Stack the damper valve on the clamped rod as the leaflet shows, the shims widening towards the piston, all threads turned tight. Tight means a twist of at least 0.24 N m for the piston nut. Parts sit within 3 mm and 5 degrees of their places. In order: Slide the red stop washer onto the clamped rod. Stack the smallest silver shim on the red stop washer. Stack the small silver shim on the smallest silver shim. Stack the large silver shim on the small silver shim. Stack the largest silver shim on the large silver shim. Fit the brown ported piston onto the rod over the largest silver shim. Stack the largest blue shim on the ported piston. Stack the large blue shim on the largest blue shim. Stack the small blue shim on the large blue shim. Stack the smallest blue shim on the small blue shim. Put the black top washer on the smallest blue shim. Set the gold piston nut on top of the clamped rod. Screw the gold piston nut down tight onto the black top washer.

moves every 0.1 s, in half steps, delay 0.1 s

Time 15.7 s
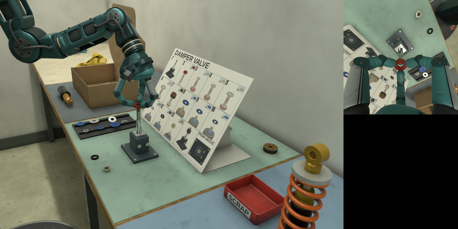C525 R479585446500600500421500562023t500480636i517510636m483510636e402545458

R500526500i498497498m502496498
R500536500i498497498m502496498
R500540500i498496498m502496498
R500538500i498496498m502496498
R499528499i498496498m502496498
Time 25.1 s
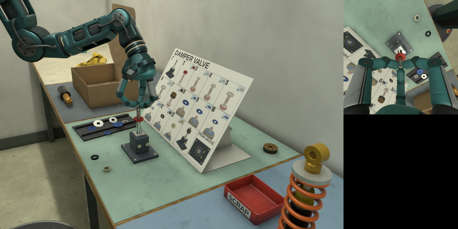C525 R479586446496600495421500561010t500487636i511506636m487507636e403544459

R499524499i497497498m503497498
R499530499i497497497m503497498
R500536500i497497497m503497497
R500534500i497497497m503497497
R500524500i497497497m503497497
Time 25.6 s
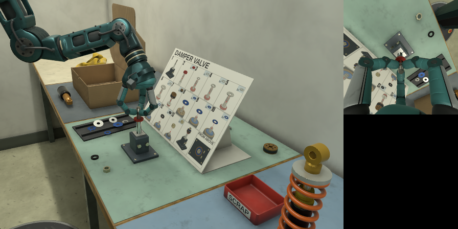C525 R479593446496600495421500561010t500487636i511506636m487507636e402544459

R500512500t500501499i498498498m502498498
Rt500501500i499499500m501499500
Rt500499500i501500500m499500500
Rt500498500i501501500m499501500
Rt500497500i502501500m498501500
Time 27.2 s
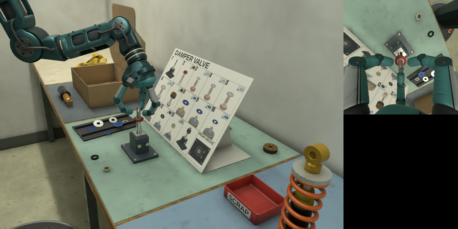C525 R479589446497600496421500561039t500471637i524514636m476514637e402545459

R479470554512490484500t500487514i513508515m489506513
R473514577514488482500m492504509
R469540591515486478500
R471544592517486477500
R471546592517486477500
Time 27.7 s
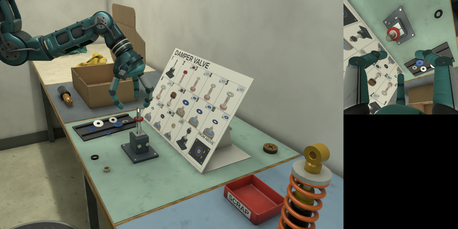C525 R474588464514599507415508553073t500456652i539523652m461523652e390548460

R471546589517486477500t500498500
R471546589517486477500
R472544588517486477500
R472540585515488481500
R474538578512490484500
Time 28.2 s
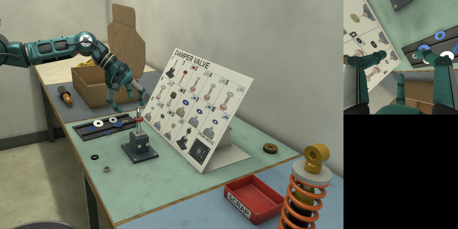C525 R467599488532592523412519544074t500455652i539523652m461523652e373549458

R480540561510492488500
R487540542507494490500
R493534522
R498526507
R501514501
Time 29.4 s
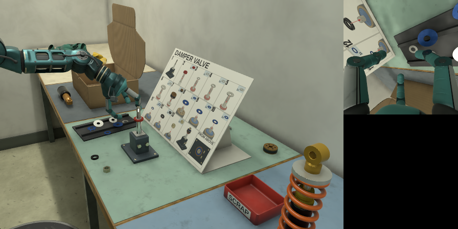C525 R464611500538587530412524540074t500454652i539523652m461523652e371549456

R501516499
R503508503
R507504505
R510500507
R512500510
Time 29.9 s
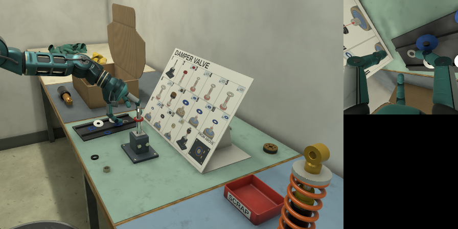C525 R464614500538587530412524540074t500454652i539523652m461523652e373549457

R515500513
R516500515
hold
R506500503
hold
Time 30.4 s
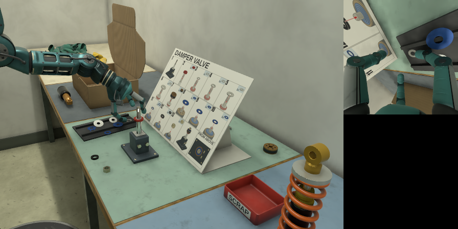C525 R468614503538587530412524540074t500454652i539523652m461523652e376549459

hold
R505500506
R512500510
R518500514
R519500515
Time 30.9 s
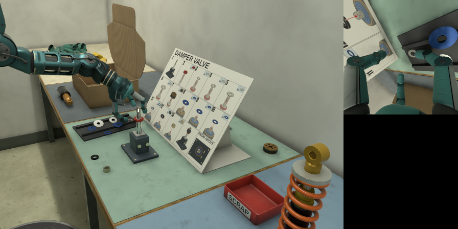C525 R469614503538587530412524540074t500454652i539523652m461523652e378549460

R512500510
hold
hold
hold
R497496497t500504497i498499499m502499499
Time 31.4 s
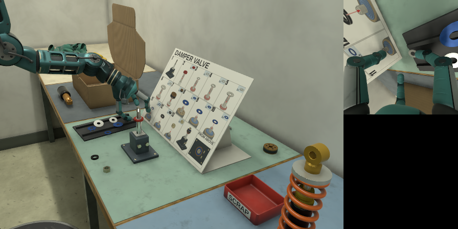C525 R471614505538587530412524540074t500454652i539523652m461523652e380549462

R496490496t500508491i493496491m507496491
R496478496500500503500t500512487i490494486m510494486
R497468497497498506500t500511488i490494486m510494486
R494476497488498514500t500510492i491495491m509495491
R492494494481496520500i491495496m509495496
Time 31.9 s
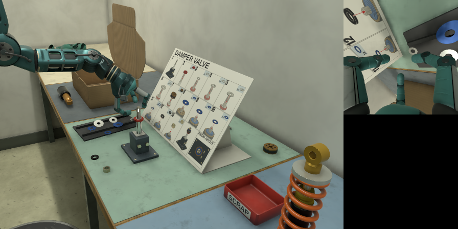C525 R471610505536588530411523540051t500467640i529517640m471517640e379549461

R493508495479494525500i493496499m507496499
R493518495478494526500t500502500
R494520497476496527500t500504500
R494520497478496526500t500499500i495497498m505497498
R497524497478496526500t500506496i488493493m512493493
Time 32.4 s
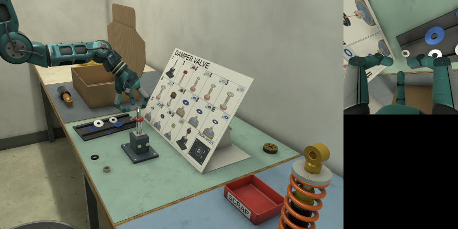C525 R468612503516598513406511533032t500474637i520512637m480512637e387548466

R497528497481494523500t500501499i499499499m501499499
R499526499487496515500t500508497i495497497m505497497
R497524500t500500502i507504504m493504504
hold
R499504499
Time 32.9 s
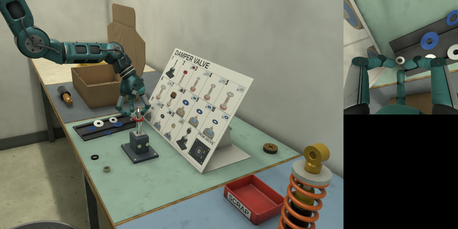C525 R467619502499600500404500529019t500480634i514508633m486508633e397545472

hold
hold
R501514501
R501524501
R501524501
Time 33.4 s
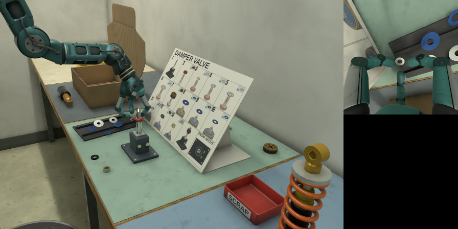C525 R467620502500600500404500529029t500477636i520511636m480511636e397545472

R501516501501500499500
hold
hold
hold
Rt500506500i496498500m504498500
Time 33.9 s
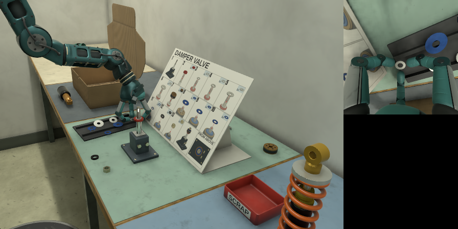C525 R467624502500600500404500529029t500477636i520511636m480511636e398545473

hold
Rt500501500m504498500
Ri496498500m504498500
Ri496498500m504498500
Rm504498500
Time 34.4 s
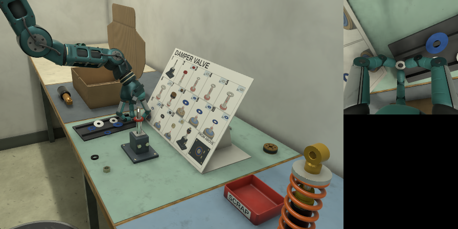C525 R467624502500600500404500529021t500479637i516509636m485509636e398545473

Ri496498500m504498500
Ri496498500m504498500
Ri496498500m504498500
Rt500503499i499499499m502499499
Rt500505498i496498497m504498497
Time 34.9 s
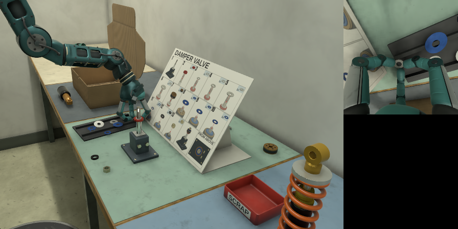C525 R467624502500600501404500529017t500478637i512507637m488507637e398545473

R500504500m504497496
Rt500506497i496497497
hold
hold
R500494500
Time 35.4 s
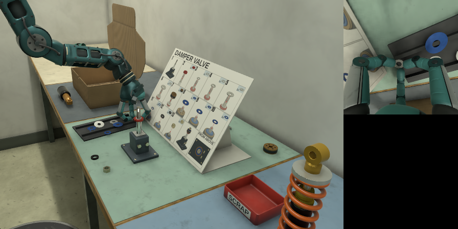C525 R467624502500600500404500529016t500479637i512507636m488507636e398545473

R499486499
R502474496
R503464489500502500500
R507454466500506500500
R511448444500510500500
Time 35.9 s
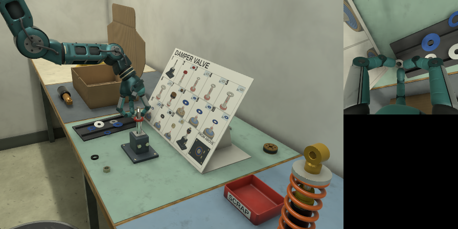C525 R467618500500600500405500530016t500479637i512507636m488507636e396545472

R516442423500514500500
R518440413500518500500
R520438406499520501500
R518438407499520501500
R520436406500520500500
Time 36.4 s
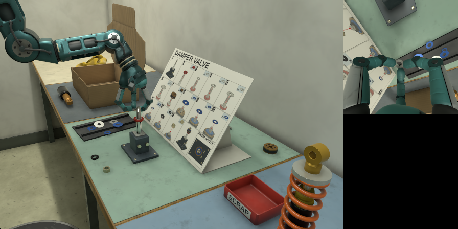C525 R472603479500600501410500544016t500479637i512507636m488507636e393547465

R518438407500520500500
R519440412499518501500
R518444416499516501500
R516452428499514501500
R511462441497510500500
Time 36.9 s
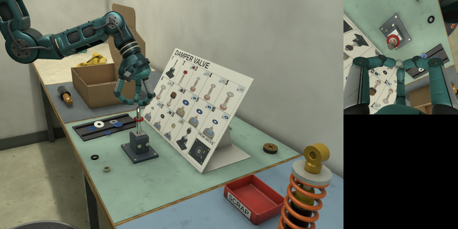C525 R476587456500600501418499558016t500479637i512507636m488507636e397546461

R509478457499506499500
R507492466500504500500
R504506480
R502514493
R500512500
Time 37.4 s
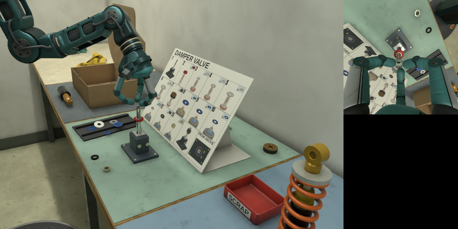C525 R478584447500600501421499561016t500479637i512507636m488507636e401545458

hold
hold
hold
R501502501497500494500
R500504503495500491500
R500508503
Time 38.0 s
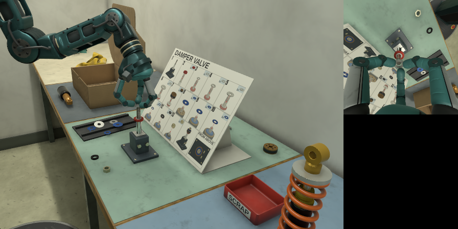C525 R478585447501600500421501561016t500479637i513507637m488507636e400545459

R501514501
R500524500
R499532499500500500500
R499534499
R499532499
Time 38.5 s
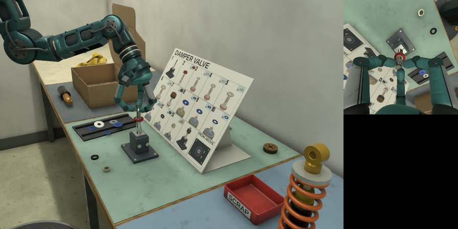C525 R478590447504600498421504561016t500479637i513507637m488507636e397546459

R500522500
R500514500t500504498i496498497m503498499
Rt500501499i499499499m501499499
Rt500499500i501500500m499500500
Rt500498500i501501500m499501500
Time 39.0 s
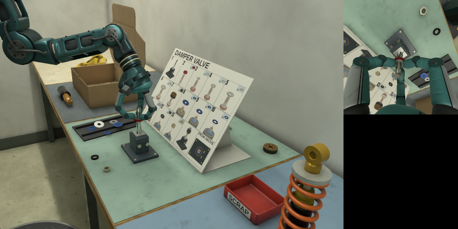C525 R478595447504600498421504561016t500479637i513507637m488507636e397546459

Rt500497500i502501500m498501500
Rt500497500i503502500m497502500
Rt500493500i509505500m491505500
R500500500t500495500i509505500m490506500
Rt500498500
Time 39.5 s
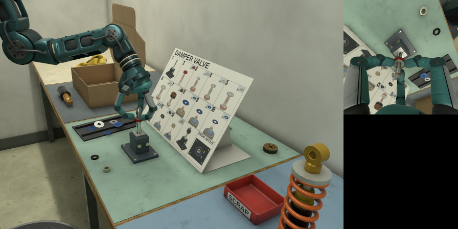C525 R478595447504600498421504561024t500475637i516509637m485509636e397546459

hold
hold
hold
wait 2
R500478500t500495500i504503500m496502501
R499456501501500499500t500492504i509505506m491505507
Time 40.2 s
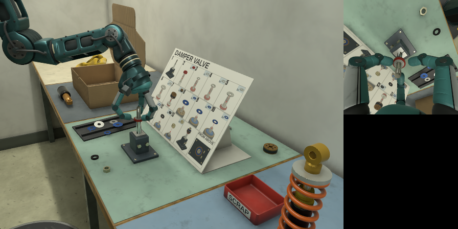C525 R478595447504600498421504561037t500473637i523513637m476514636e397546459

R492436512503498494500t500487511i512507513m487508514
R485436528505498490500t500485515i514508515m489506513
R472472553506496489500t500489511m491505509
R461516573508496488500
R455542584509494486500
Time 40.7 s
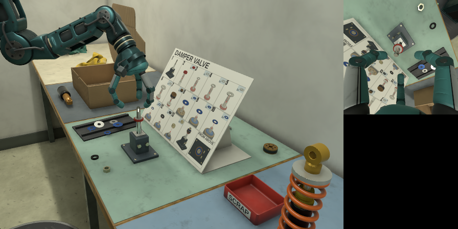C525 R476583453510599502421507560072t500455651i539523652m462522650e393547460

R454546586511494482500
R455546584511494482500
R455546584511496482500
R455544584511496485500
R455546584511494485500
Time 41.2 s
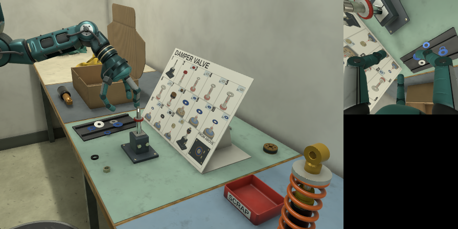C525 R465594475525596510419515557076t500454652i540523653m460523652e374549458

R460542580509494486500
R463542572508496488500
R472540555506498492500
R480540540506498495500
R491534522
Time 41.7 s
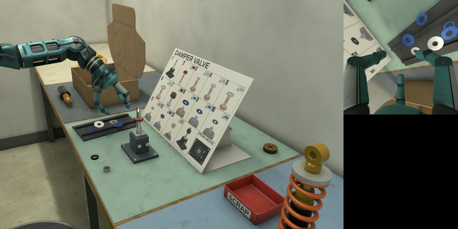C525 R455605495535592517419520555076t500454652i540523653m460523652e369548454

R497526508
R500514500
hold
hold
hold
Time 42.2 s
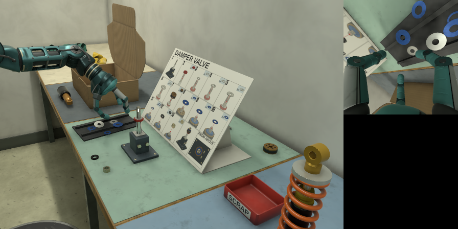C525 R454611498536591519419520555076t500454652i540523653m460523652e370548454

R499510501
R499520501
R499522501
R501516501
R504508502
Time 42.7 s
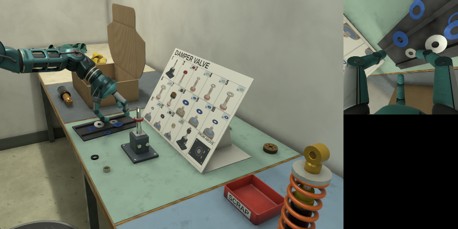C525 R453614498536591519419520555076t500454652i540523653m460523652e370548454

R510502505
R515500508
R521500511
R523500514
R523500514
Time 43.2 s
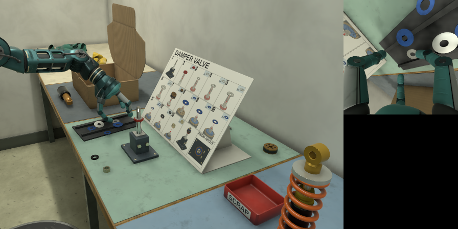C525 R457615499536591519419520555076t500454652i540523653m460523652e373549456

R517498509
hold
hold
hold
R497500500
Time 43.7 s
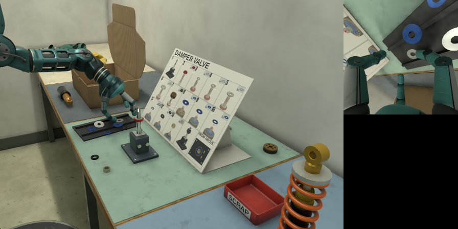C525 R460615501536591519419520555076t500454652i540523653m460523652e376549459

R496500501
R501502504
R508500506
R517500509
R521500511
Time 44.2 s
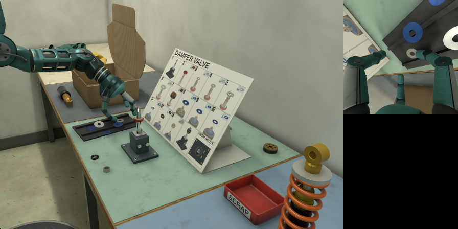C525 R460615502536591519419520555076t500454652i540523653m460523652e376549459

R522500509
R519500509
R511500506
hold
hold
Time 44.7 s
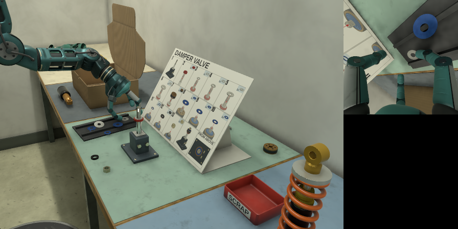C525 R465615504536591519419520555076t500454652i540523653m460523652e380549462

hold
R497496497
R494490497
R496480498
R499472499
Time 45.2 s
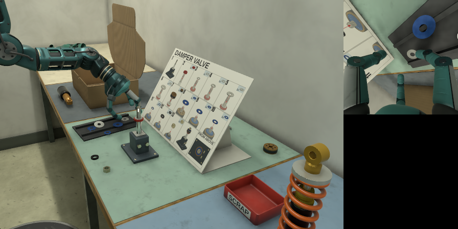C525 R464613504536591519419520555076t500454652i540523653m460523652e380549462

R504470499495504507500
R506478500492508515500
R506498503494506514500
R504518502
R500518500
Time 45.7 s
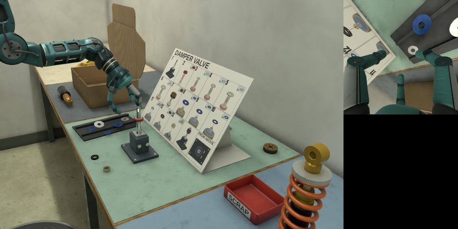C525 R465610504529595514420516557076t500454652i540523653m460523652e382548464

hold
R499500499
hold
R500502500
R497508506
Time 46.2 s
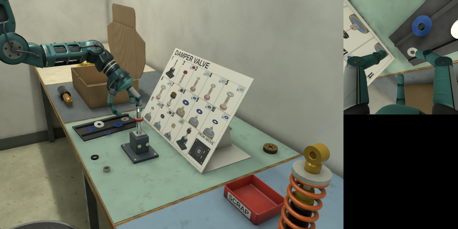C525 R465611503529595514420516557076t500454652i540523653m460523652e383548465

R493516510
R494518508
R497516506
R500512503
R501508501
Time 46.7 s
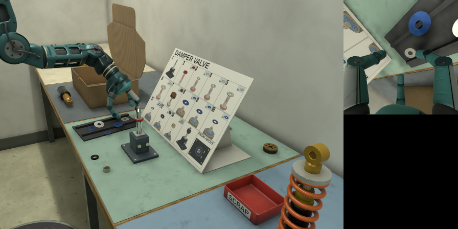C525 R463615505529595514420516557076t500454652i540523653m460523652e383548465

R504504502
R511502503
R518500505
R525500507
R531500510
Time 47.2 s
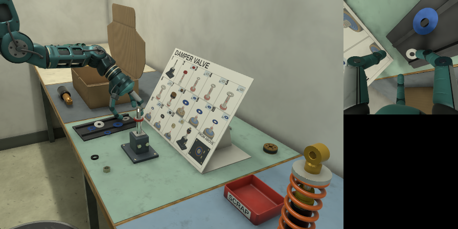C525 R466616506529595514420516557076t500454652i540523653m460523652e385548467

R531500510
R518500505
hold
R500498500
hold
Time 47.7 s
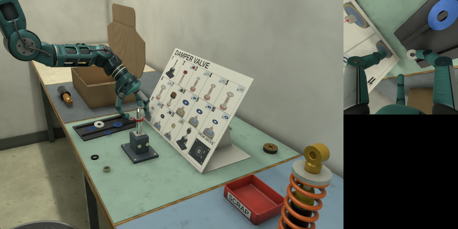C525 R471616507529595514420516557076t500454652i540523653m460523652e390547470

hold
hold
R497500503
R494500505500502500500
R497500503
R503500503
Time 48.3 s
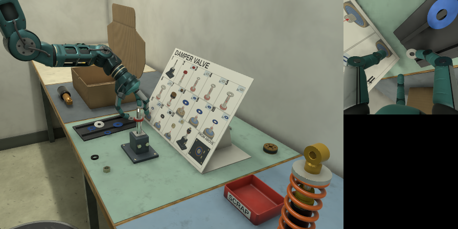C525 R471616508529595514420516558076t500454652i540523653m460523652e390547470

hold
hold
hold
hold
R499496499t500505495i496497496m504498497
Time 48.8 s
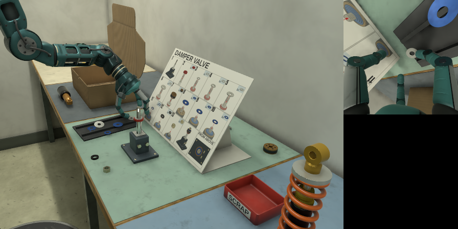C525 R471616508529595514420516558076t500454652i540523653m460523652e390547470

R494490497t500509490i491495488m509495489
R494478497499498501500t500512486i490494486m512493485
R496468498496498504500t500512489i490494488m511494488
R492476494492494512500t500509493i491495493m509495493
R486496491488490522500i496498497m503498498
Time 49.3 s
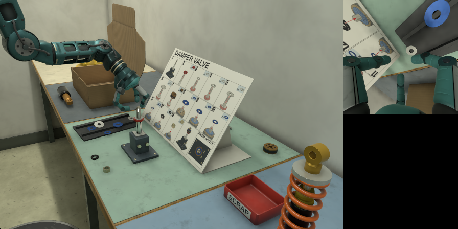C525 R470611508527595512419516557047t500469638i528516638m473516638e389547470

R485512489486488526500t500503499i497499499m504498499
R488520492485488528500t500502500i498499500m502499500
R489530494486490526500t500498503i491495496m509495496
R493532495488492522500t500499501i498499500m501500500
R494530497492494512500t500501499
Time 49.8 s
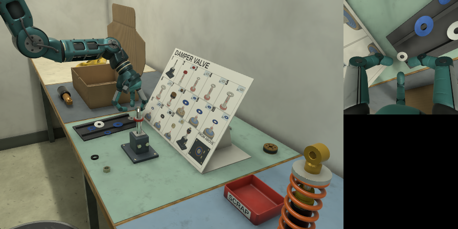C525 R466616505504600502412503547033t500472638i520512635m480511635e395545473

R499524499t500503498
R499514499
R500504500500500500500
hold
hold
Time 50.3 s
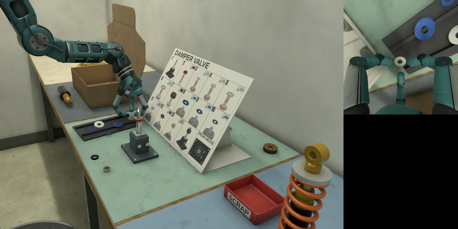C525 R465620505500600500411500546035t500474637i522513636m478513636e398544475

R500512500
R499522501501500501500
R499522501
R501516501
hold
